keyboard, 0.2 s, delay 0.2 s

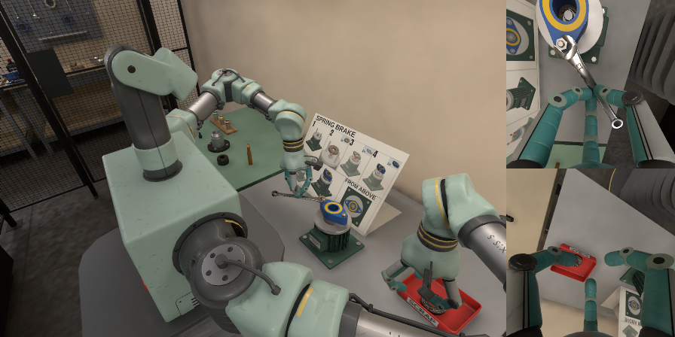R 276 558 333, 0 100 0, -48 0 88, 44, tips 0 -30 132, 26 15 133, -26 15 133. L 85 581 694, 6 98 -17, -34 -14 -93, 1, tips 0 13 146, 4 -4 145, -6 -3 145. Base. Camera 758, -6 57 82, 99 10 0

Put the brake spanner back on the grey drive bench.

L> a4 z24
